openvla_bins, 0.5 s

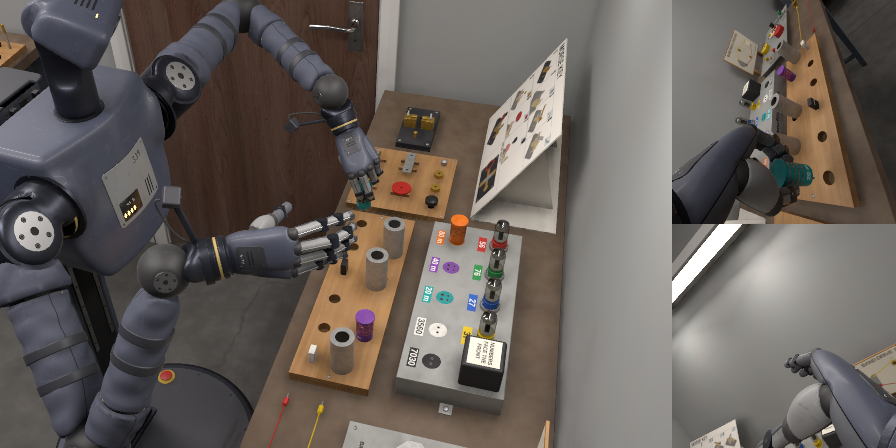R -30 -13 1040, 62 -41 66, 77 17 -62, 96, tips 15 -12 123, 21 106 124, 4 106 125, -13 107 122, -28 104 102. L 59 -71 1572, 31 65 69, -23 -65 72, 25, tips 15 -25 124, 24 -65 125, 6 -64 125, -10 -40 60, -21 -39 55. Base. Camera 1072, 0 -74 -67

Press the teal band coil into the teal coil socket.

128 128 128 128 128 128 255 128 128 128 128 128 128 128 128 128 128 128 128 128 128 128 169 145 56 128 138 142 25 128 124 126 128 130 127 128 130 127 127 127 127 128 127 126 128 128 128
